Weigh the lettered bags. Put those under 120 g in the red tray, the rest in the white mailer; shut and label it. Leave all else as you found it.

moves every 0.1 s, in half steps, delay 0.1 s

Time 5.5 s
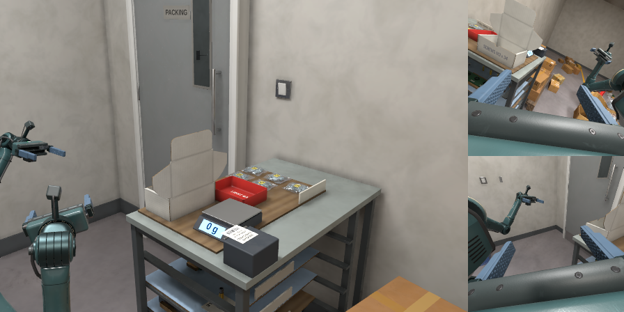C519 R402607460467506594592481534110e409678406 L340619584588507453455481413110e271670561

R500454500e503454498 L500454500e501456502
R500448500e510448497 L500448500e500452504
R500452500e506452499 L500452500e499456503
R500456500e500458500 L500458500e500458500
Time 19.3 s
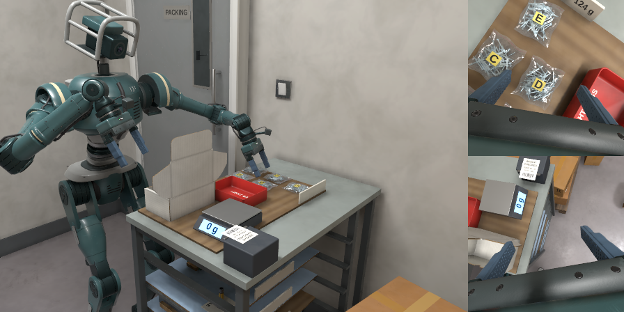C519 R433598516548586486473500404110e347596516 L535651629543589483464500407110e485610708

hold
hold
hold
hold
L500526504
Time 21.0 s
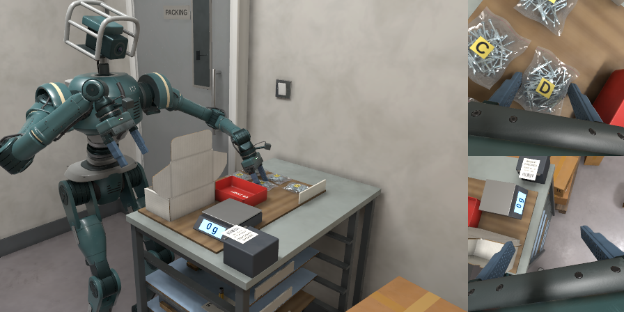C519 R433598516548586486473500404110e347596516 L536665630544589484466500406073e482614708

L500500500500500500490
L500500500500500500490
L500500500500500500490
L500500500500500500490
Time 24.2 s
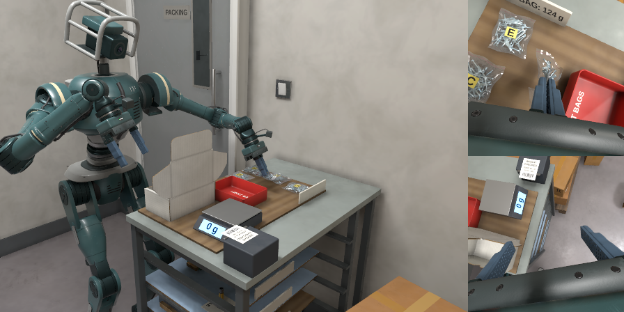C519 R433598516548586486473500404110e347596516 L537648616544585470444499417003e486612703

L496456433497538490500
L492462431499538491500
L489468430500538493500
L484474428500538493500
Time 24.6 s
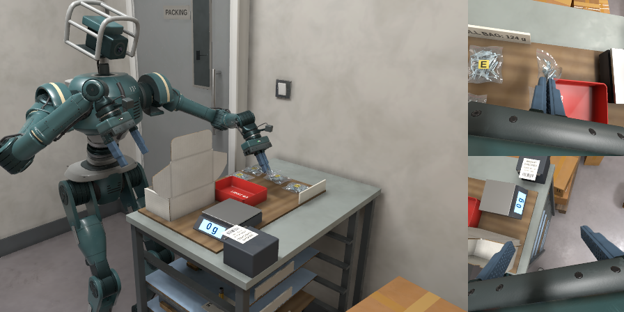C519 R433598516548586486473500404110e347596516 L536639601538582457423502436003e489612695

L480482430500538493500
L476486431503538494500
L472490433504538495500
L466496434505538497500
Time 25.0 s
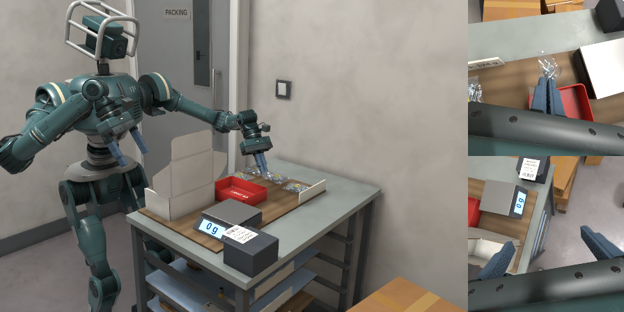C519 R433598516548586486473500404110e347596516 L532635586528581449408507460003e492612684

L463502436506538499500
L461504437506536499500
L461504437507536500500
L458506436508538502500
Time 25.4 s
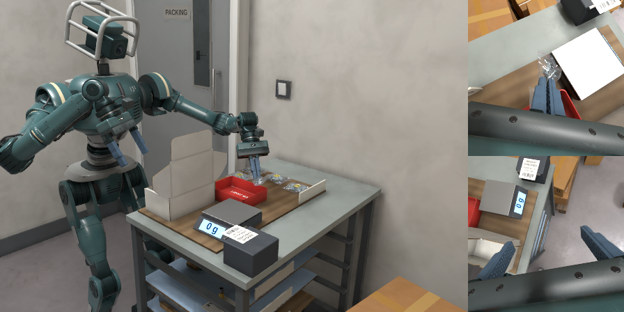C519 R433598516548586486473500404110e347596516 L524636573514584447401509488003e492612671

L457508435506538503500
L457518435507536505500
L460526435507536505500
L464538442508534507500
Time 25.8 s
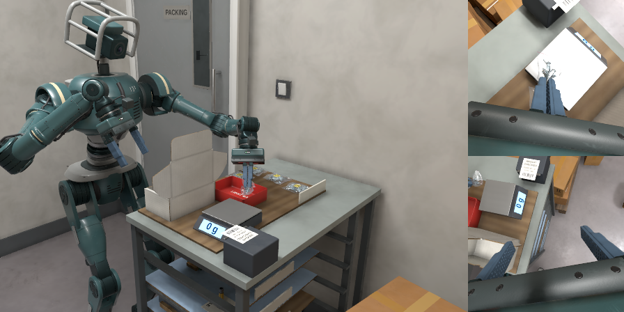C519 R433598516548586486473500404110e347596516 L515639558496587450401505516003e491609656

L470548453508530507500
L480548465505520504500
L489540477501510502540
L497522490500502500540
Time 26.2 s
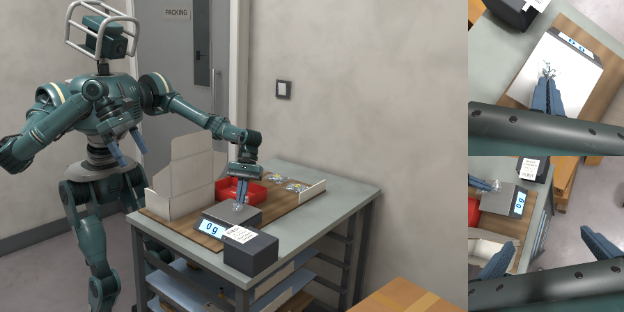C519 R433598516548586486473500404110e347596516 L509649549484589456406500534006e486608641

L498508497500500500540
L500502500500498500540
L501502502500500500538
hold
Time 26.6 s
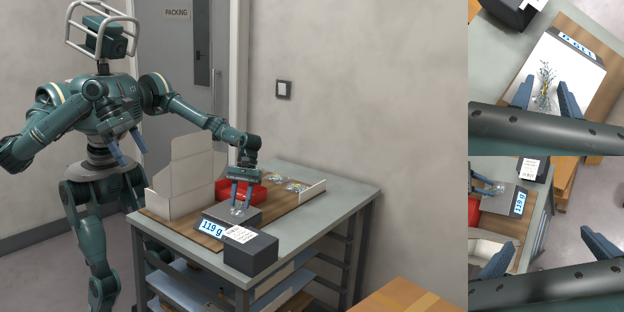C519 R433598516548586486473500404110e347596516 L509651548484588456406500535044e485608639

hold
hold
hold
hold
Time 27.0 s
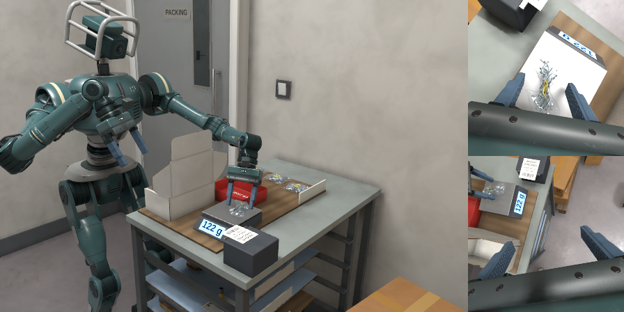C519 R433598516548586486473500404110e347596516 L509651548483588456406500535069e485608640

hold
hold
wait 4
L500506500
L500512500500500500460
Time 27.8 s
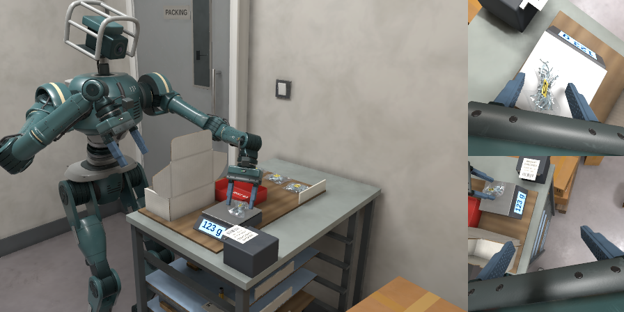C519 R433598516548586486473500404110e347596516 L509651548483588456406500535069e485608640

L499510498500500500460
L499504498500500500460
L500500500500500500460
L500500500500500500460
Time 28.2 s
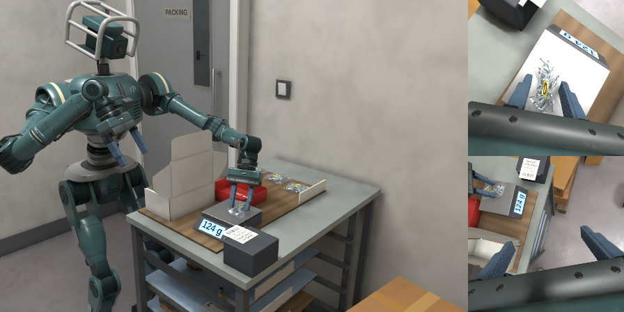C519 R433598516548586486473500404110e347596516 L509652548483588456406500535041e485609639

L500500500500500500464
hold
hold
hold
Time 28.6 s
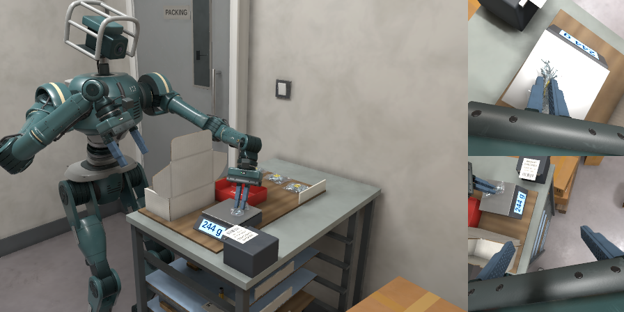C519 R433598516548586486473500404110e347596516 L509652548483588456406500535007e485609639

hold
L500498500
L496472500497502499500
L489440502495504499500
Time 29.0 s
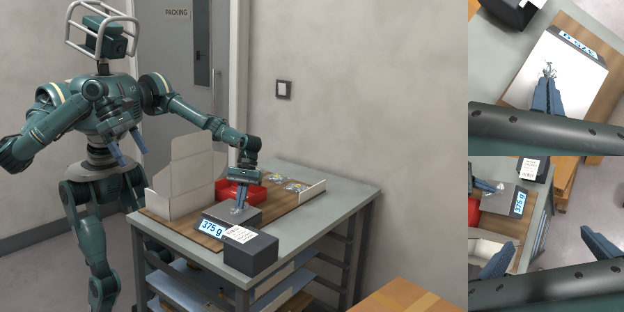C519 R433598516548586486473500404110e347596516 L509651548483588456406500535002e485608639

L481408504489510497500e516488519
L471394505485518497500
L466392506482520497500
L462392506479520496500
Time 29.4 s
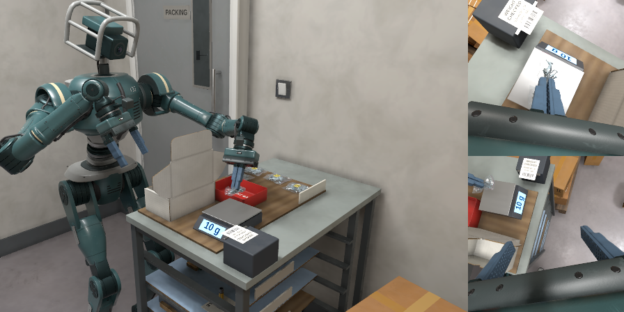C519 R433598516548586486473500404110e347597516 L504632549481585450410505543002e488606643

L457396509482518497500
L453398511484516496500
L449402511484514496500
L444406514486514496500
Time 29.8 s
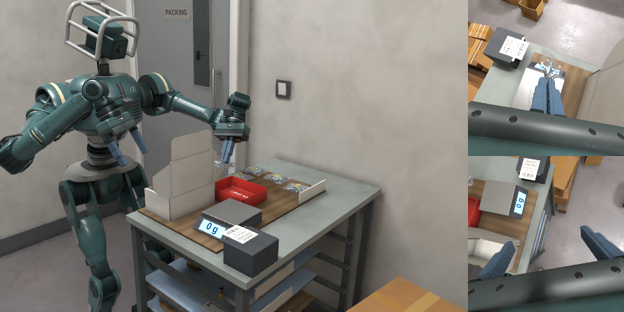C519 R433598516548586486473500404110e347597515 L495610551477578442416515553002e491602647

L439408519488512495500
L432416523491510496500e503484498
L425426530493508495500
L420438537495506496500
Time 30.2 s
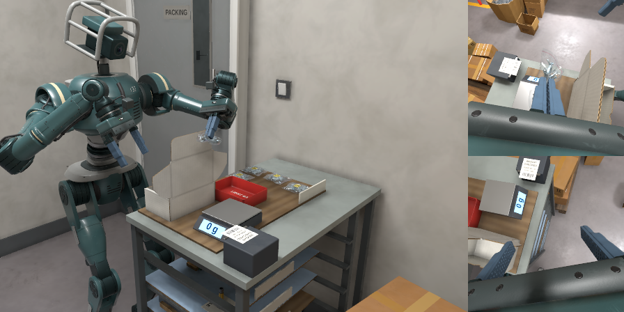C519 R433598516548586486473500404110e347597515 L481591555475574437421522558002e493598648

L416454547497504495500
L413474553
L418506557502500496500
L428536558505496497500
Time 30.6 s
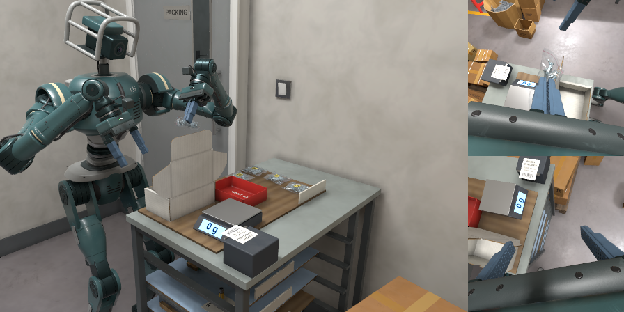C519 R433598516548586486473500404110e347597515 L463583565477573436423527559002e494595650

L447568547507494496500
L465590532510494497500e492550526
L479604519512492497500
L485612514514488496500
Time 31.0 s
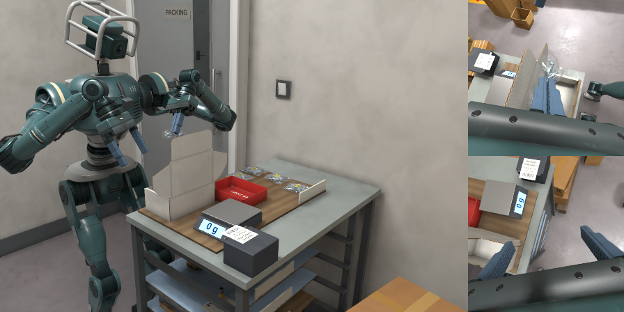C519 R433597516548586486473500404110e347596516 L453598574482578440422526557002e494602655

L492612509516486495500
L495612507518486494500
L496610505520486495500
L498610504521484497500
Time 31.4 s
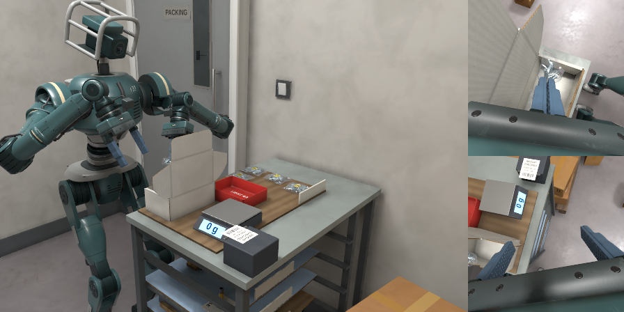C519 R433598516548586486473500404110e347596516 L451622576491585448417522551002e491612660

L499610503521482497500
L499610503521484497500
L499598503517486497500
L500586500512490497500
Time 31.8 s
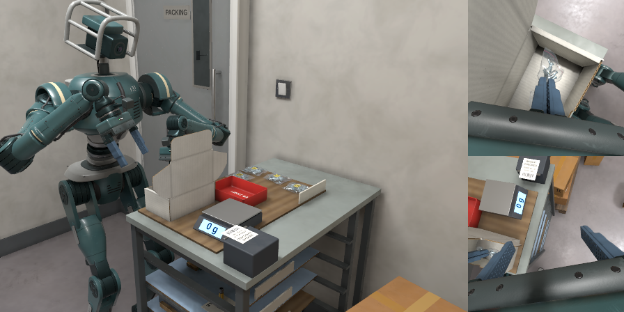C519 R433598516548586486473500404110e347596516 L451646576498592462412517544002e487619659

L500572500506494499500
L500556500502498499540
L500532500
hold
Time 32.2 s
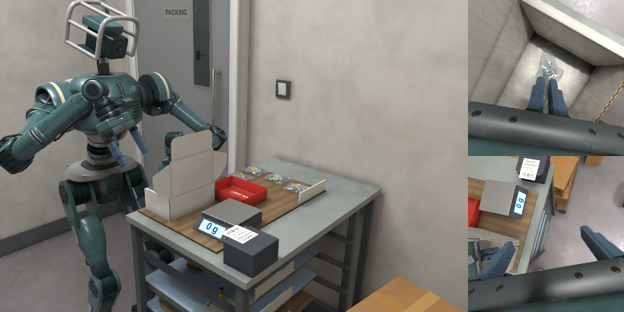C519 R433598516548586486473500404110e347596516 L451660576501594466410516541013e483625661

hold
hold
hold
hold
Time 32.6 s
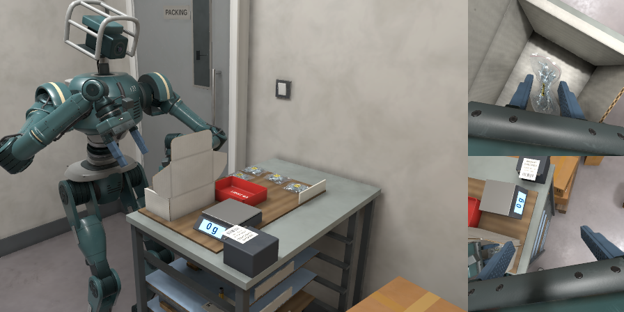C519 R433598516548586486473500404110e347596516 L451661576501594465410516541042e483625661

hold
hold
hold
hold
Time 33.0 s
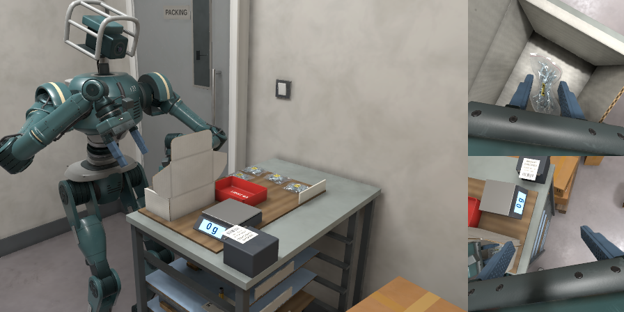C519 R433598516548586486473500404110e347596516 L451661576501594465410516541042e483625661

hold
hold
hold
L502468503
L502434508500498500500
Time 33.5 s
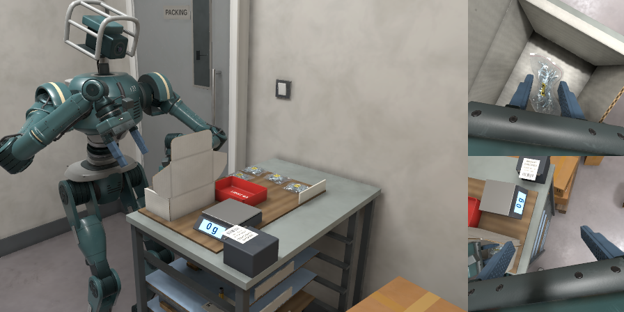C519 R433598516548586486473500404110e347596516 L451660577501594466410516541042e483625661

L506416518495486503500
L512418528491474505540
L522436542490468506540
L532456551490464506540e510498552
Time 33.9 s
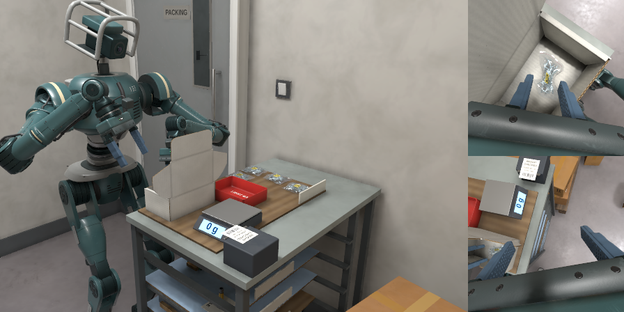C519 R433598516548586486473500404110e347596516 L453643581503592461406516529046e486620661

L542476552492464507540
L550488550492464507540
L555492547492462507539
L555494542492462507500
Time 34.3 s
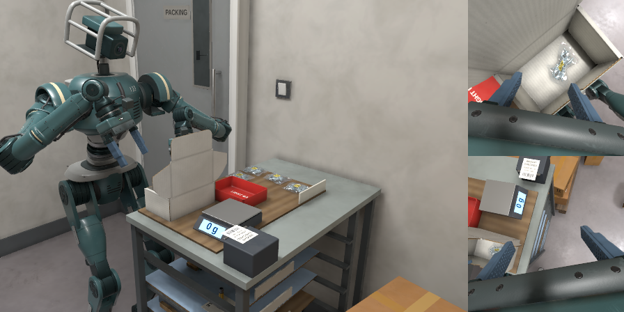C519 R433598516548586486473500404110e347596516 L462638592510590457401512501082e488619674

L554496538495464507500
L556498537495464507500
L554500538497462506500
L553500536497462506500
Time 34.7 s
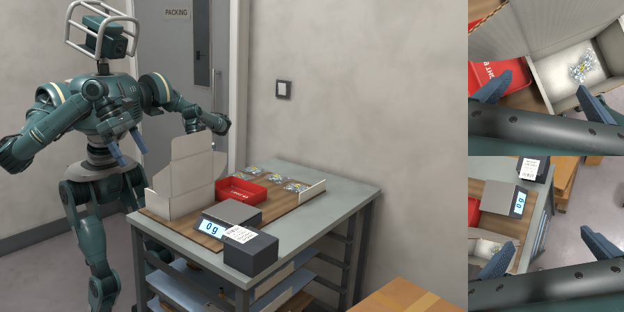C519 R433598516548586486473500404110e347596516 L474637601517588457404506474108e488617688

L553500536497462506500
L552502537497462506500
L550502538499462505500
L550502538499462505500
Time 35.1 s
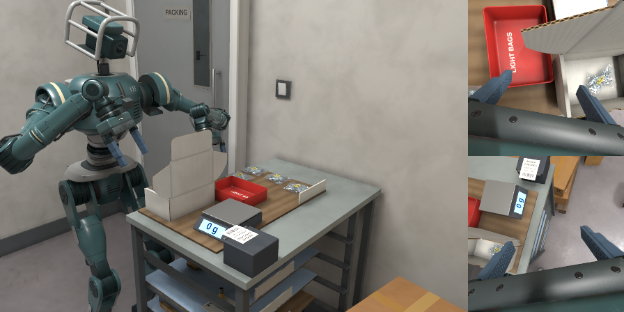C519 R433598516548586486473500404110e347596516 L485637609525588460415501448108e487613699

L550504538499462505500
L550506538500462504500
L548508539500462504500
L548510539502462503500
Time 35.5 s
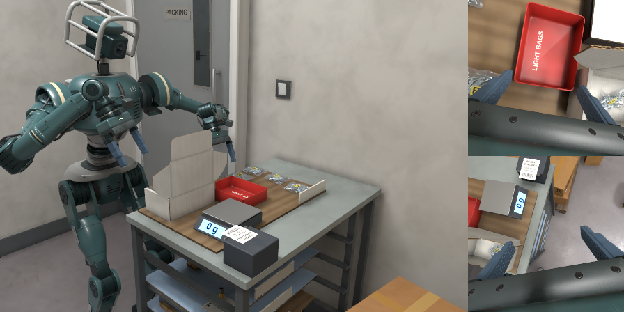C519 R433598516548586486473500404110e347596516 L496638617532589468433497426108e486610706

L546510540502462503500
L547512542502462503500
L544516544502462503500
L542520545502462503500
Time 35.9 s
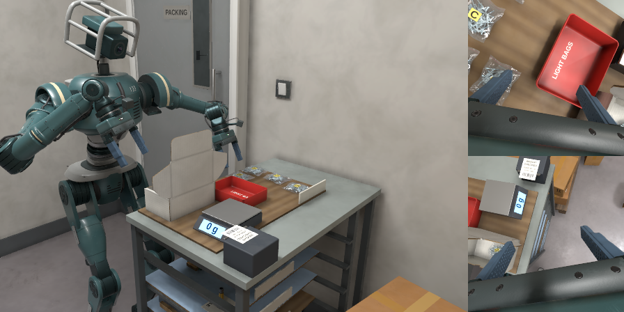C519 R433598516548586486473500404110e347596516 L506640626537590479456496410108e485607711

L537526548504462502500
L532532551503462501500
L521538552503462501500
L512544553503462501500
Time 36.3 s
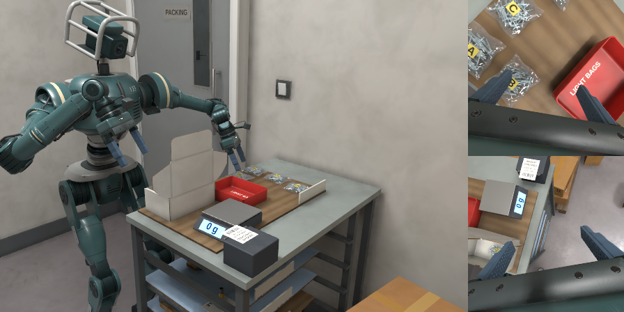C519 R433598516548586486473500404110e347596516 L513646636540591491483498401108e483604715

L505546548504466500500
L498542540504472500500
L497526523503484501500
L498510508500494500500
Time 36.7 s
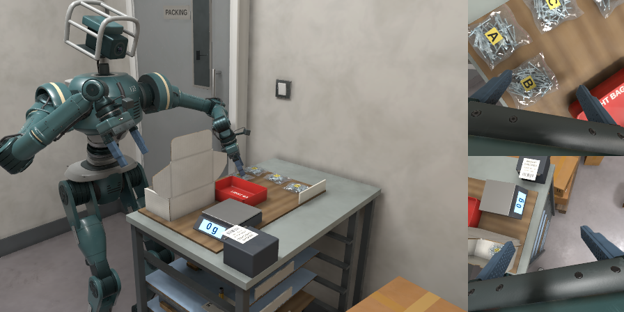C519 R433598516548586486473500404110e347596516 L514655646541591503507500400108e481603718

hold
hold
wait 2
L497524515
L496546528
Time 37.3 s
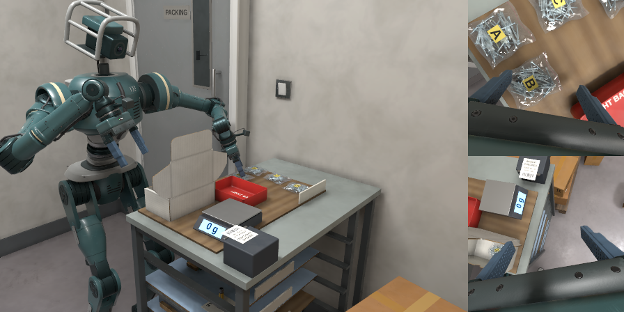C519 R433598516548586486473500404110e347596516 L514656646541591503508500400108e480603719

L494550534
L495540526
L497522515
L499510505
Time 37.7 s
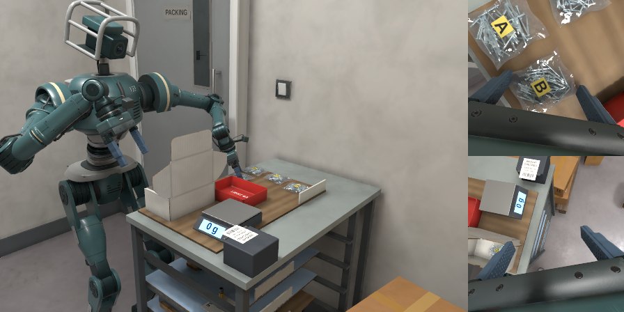C519 R433598516548586486473500404110e347596516 L513665652541591503507500400108e479599723

L499510503499500503490
L501508502499500503490
L501508502498500501490
L500508500498500501490
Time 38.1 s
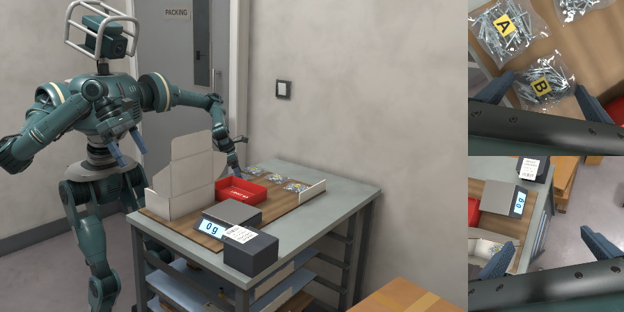C519 R433598516548586486473500404110e347596516 L513665653541591504507501400099e479599723

L499508498498500501490
L500508496498500501490
L501508497498500501490
L501508497497500502490
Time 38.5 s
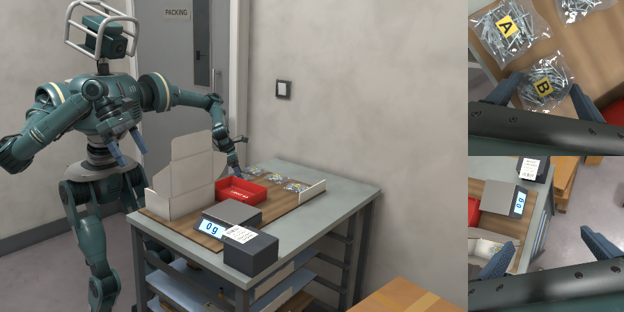C519 R433598516548586486473500404110e347596516 L513665653541591504508502400081e478599723

L501508497497500502490
L500508496497500502490
L500508496497500499490
L500508496497500499490
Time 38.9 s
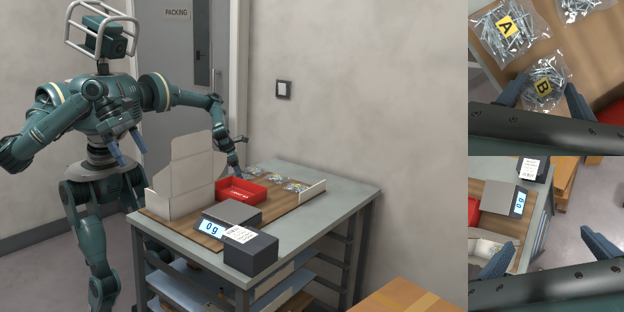C519 R433598516548586486473500404110e347596516 L513665653541591504508501400063e479599723

L498508497497500502490
L500508496497500502490
L500508496498500501490
L500508496498500501490
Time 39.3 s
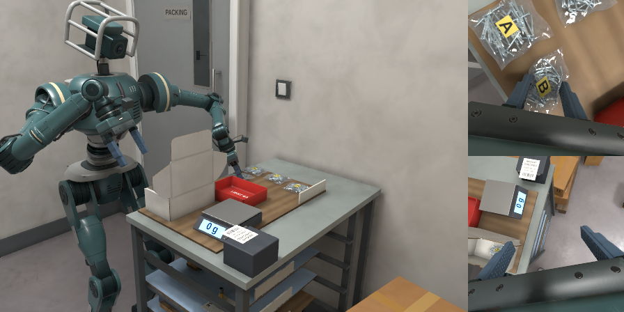C519 R433598516548586486473500404110e347596516 L513665653541591504508501400045e479599723

L500508496497502502490
L500508496497502502490
L500508496497500502490
L500508496498500501490
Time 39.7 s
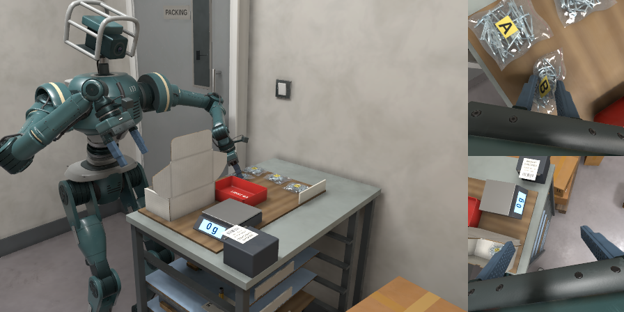C519 R433597516548586486473500404110e347596516 L513665653541591504507501400028e478599723

L498508497498500501490
L498508497497500502490
L500508496497500502491
L500508496498500501494
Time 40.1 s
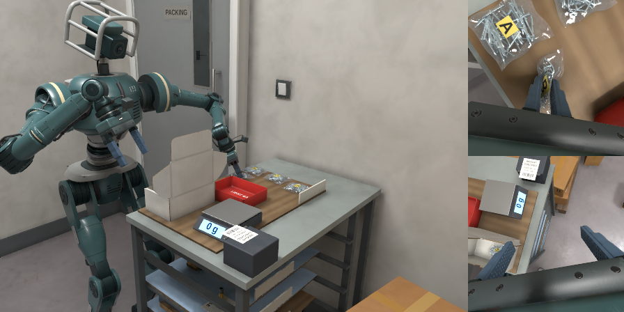C519 R433597516548586486473500404110e347596516 L513665653541591504508501400013e479598723

L499508494498500501494
hold
hold
hold
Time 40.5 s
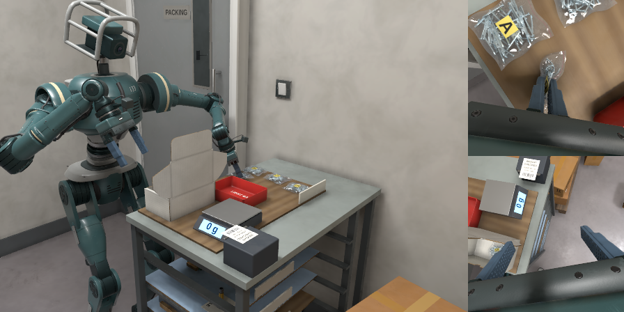C519 R433597516548586486473500404110e347596516 L513665653541591504508501400008e478599723

L501494486499504503500
L507470468502508503500
L515444450505516504500
L517428437509526504500
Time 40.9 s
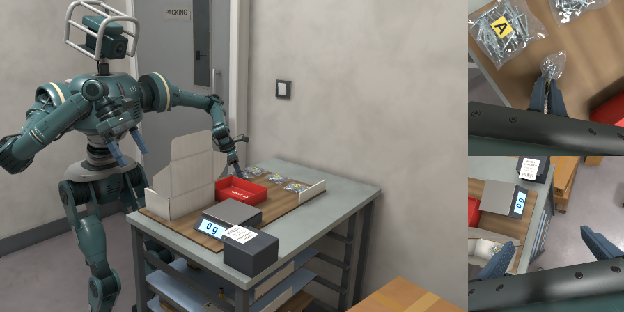C519 R433598516548587486473500404110e347596516 L513663650540592504505502400007e479601722

L516428433512534505500
L516434433513538506500
L516436433511538507500
L514438432509538508500
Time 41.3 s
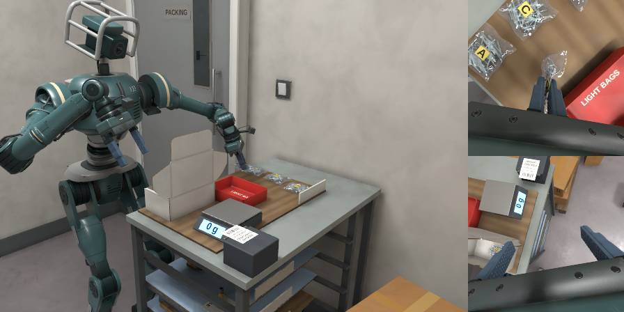C519 R433598516548586486473500404110e347596516 L517648637536593502482509402007e485609708

L512440433508538509500e534484431
L510442434506538510500e535462438
L510442434503538510500e534450443
L508444430502538508500e529450446
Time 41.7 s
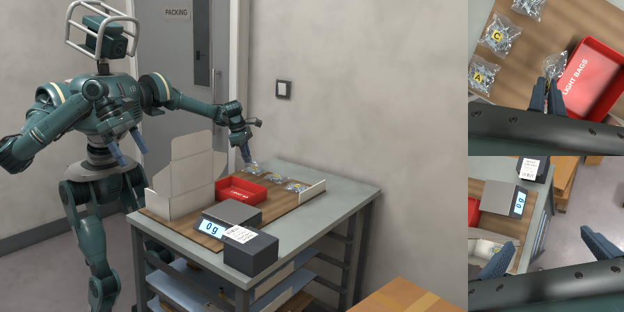C519 R433598516548586486473500404110e347596516 L519635622529596499455513412007e492606693

L505444430500538507500e523452445
L503446426498538508500e517462442
L499452422495538507500
L493464416495538507500
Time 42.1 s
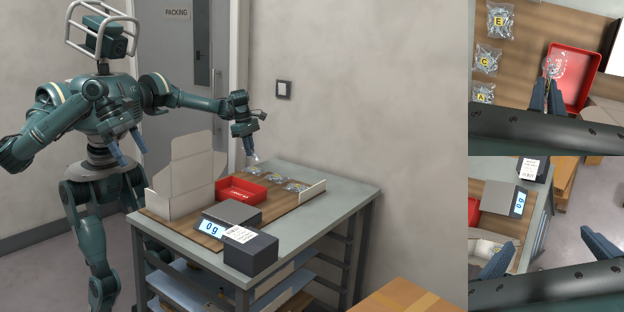C519 R433597516548586486473500404110e347596516 L521624607521597492431509428007e497597681

L486484413492538507500
L481504412491538505500
L476524412489538504500
L474538416488538503500
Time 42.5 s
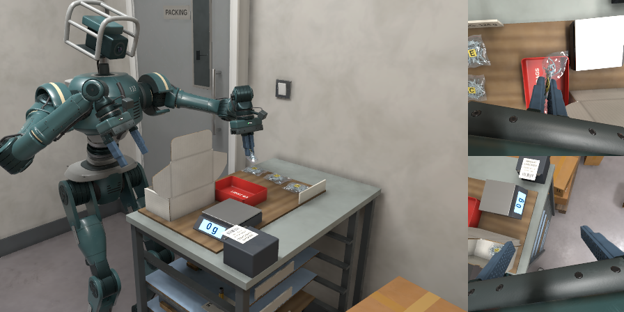C519 R433598516548586486473500404110e347596516 L518620589512598483414502450007e497595666

L474550420487536501500
L476556424484536500500
L478562423483536498500
L479566424482534497500
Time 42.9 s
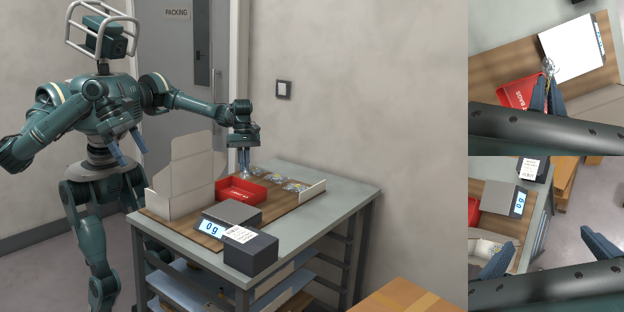C519 R433598516548586486473500404110e347596516 L513630571504596471403497476007e495600657

L478568427483532494500
L482566437484528493500
L487558450488520495500
L492548466492512498500
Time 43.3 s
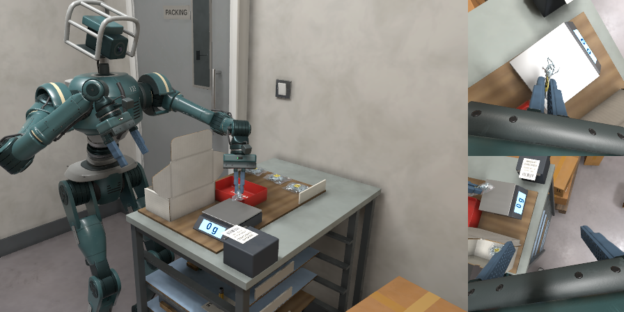C519 R433598516548586486473500404110e347596516 L508644556499592460400499500007e491606650

L496532481497504499540
L499514494499500498540
L502500499499500498540
L501498502498500501540
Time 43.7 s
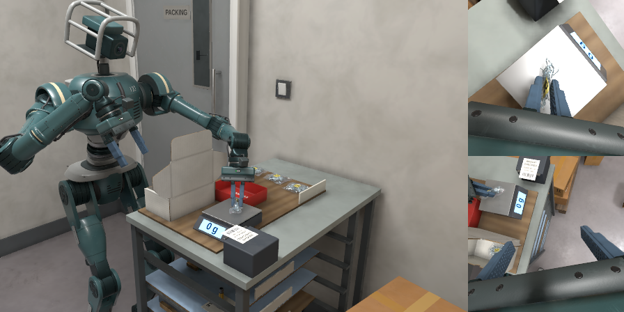C519 R433598516548586486473500404110e347596516 L507652551498590457400500505019e488609646

L501500502500500500540
L500502500500500500500
hold
L500500500
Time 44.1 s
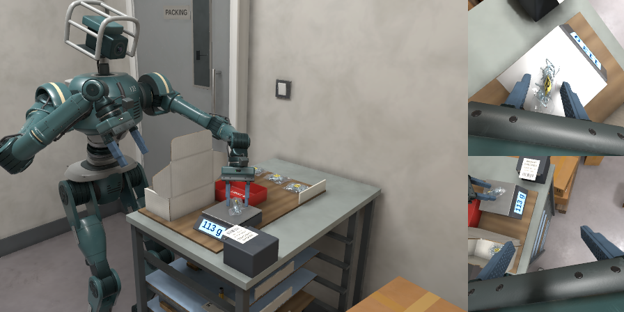C519 R433598516548586486473500404110e347596516 L507651551498590457400500505055e488609647

hold
hold
hold
hold
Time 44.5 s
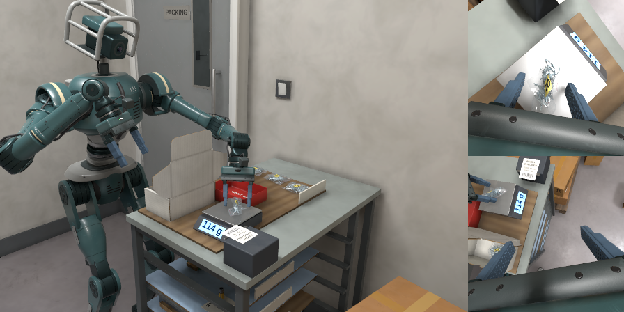C519 R433598516548586486473500404110e347596516 L507651551498590456400500505068e488609647

hold
hold
hold
hold
